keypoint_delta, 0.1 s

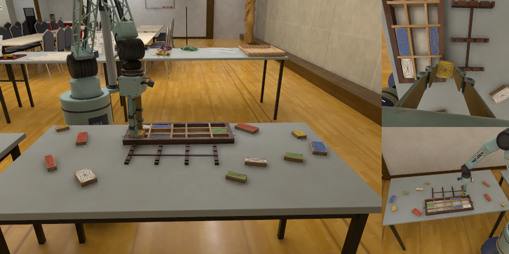R -242 500 1111, -2 100 -1, -14 -2 -99, 55. Base. Camera 585, 0 41 91, 100 0 0

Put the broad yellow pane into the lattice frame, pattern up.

R544501522498499493506501511 B500500500
